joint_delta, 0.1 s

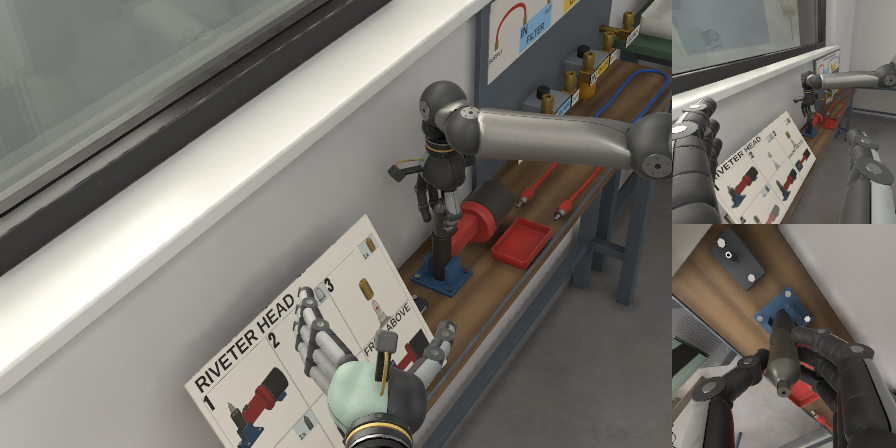R joints 27 1 -7 68 46 -96 7, 599 -257 147, 0 0 -100, 69 -73 0, 24, tips 0 -22 145, 23 17 146, 0 20 147, -23 17 146. L joints -19 57 29 105 -60 47 116, 465 334 484, 41 -91 -7, -90 -39 -21, 126, tips 0 76 145, 23 -74 147, 0 -74 147, -23 -74 147. Torso joints 924. Base. Camera 190 906 1127, 37 -69 -62, -91 -42 -8

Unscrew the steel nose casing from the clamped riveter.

R485503523523374497350484t500524488i500491496m500487495r500491496 L502501498500501499500500 B500500500
